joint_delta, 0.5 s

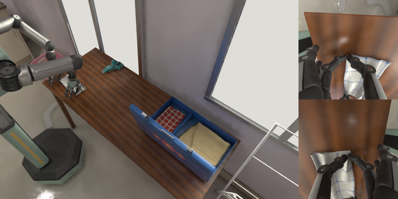R joints 80 13 -125 89 -55 -2 -15, 416 -73 25, -14 -1 -99, -99 -4 14, 0, tips 0 -11 145, 23 79 145, 0 5 147, -23 79 145. L joints 74 33 -117 98 -56 -10 -25, 400 158 24, -13 -8 -99, 99 4 -14, 0, tips 0 6 146, 23 -79 144, 0 -9 148, -23 -79 145. Torso joints 852. Base. Camera 11 -1296 1452, 43 41 -80, 69 -72 0

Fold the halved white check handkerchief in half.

R503502502505497500503530t500486500i500524484m500517499r500524484 L503503502509496498505530t500520499i500477485m500487498r500476485
